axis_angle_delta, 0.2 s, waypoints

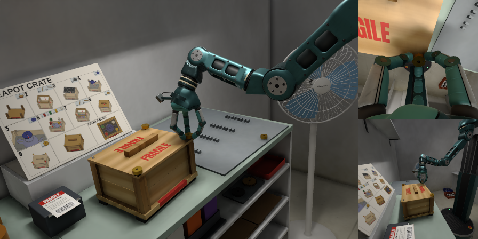R 599 -3 178, 0 0 -100, -47 -88 0, 26, tips 0 -21 151, 20 11 153, -17 10 151. Base. Camera 147 851 619, 45 -81 -37, -89 -45 -11

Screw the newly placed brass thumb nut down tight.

position: 0.0 -0.1 0.0; rotation: -0.39 0.37 -0.85 0.2; gripper: 2.9; thumb: 0.0 -0.2 -0.1; index: 0.3 0.2 -0.1; middle: -0.3 0.2 0.0
base: 0.0 0.0 0.0
